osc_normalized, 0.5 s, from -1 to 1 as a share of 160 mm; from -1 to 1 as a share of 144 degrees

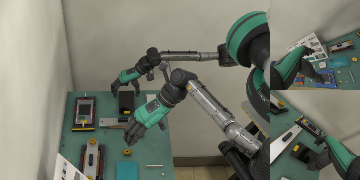R 402 -482 59, 5 -2 -100, 95 -30 5, 82, tips 15 -2 124, 24 95 125, 6 96 126, -10 41 66, -22 39 60. L 491 -36 313, 0 0 -100, -100 0 0, 96, tips 15 12 123, 21 -106 124, 4 -106 125, -13 -107 122, -28 -104 102. Base. Camera 788 680 1183, -26 -70 -67, -94 34 1

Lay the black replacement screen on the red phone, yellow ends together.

[-0.013, 0.011, -0.239, 0.000, 0.000, 0.000, -0.64, -0.001, 0.016, 0.000, 0.000, -0.021, 0.000, 0.000, -0.013, 0.000, 0.000, 0.000, 0.000, 0.000, 0.000, 0.000, 0.000, 0.000, 0.000, 0.000, 0.000, 0.000, -1.00, 0.000, 0.000, 0.000, 0.000, 0.000, 0.000, 0.000, 0.000, 0.000, 0.000, 0.000, 0.000, 0.000, 0.000, 0.000, 0.000, 0.000, 0.000]
